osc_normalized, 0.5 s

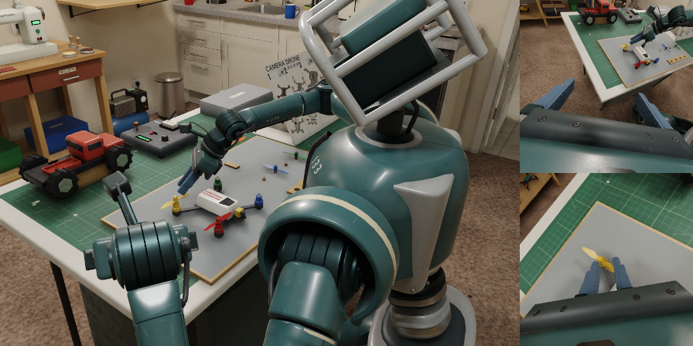R 540 -128 93, 50 36 -79, 59 -81 0, 24. L 303 282 269, 59 -56 -58, -69 -72 -1, 110. Base. Camera -73 654 674, 39 -78 -48, -89 -45 1

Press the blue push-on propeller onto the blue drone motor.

[-0.215, -0.528, 0.022, 0.000, 0.011, -0.541, 0.38, 0.000, 0.000, 0.000, 0.000, 0.000, 0.000, -1.00, 0.000, 0.000, 0.000]
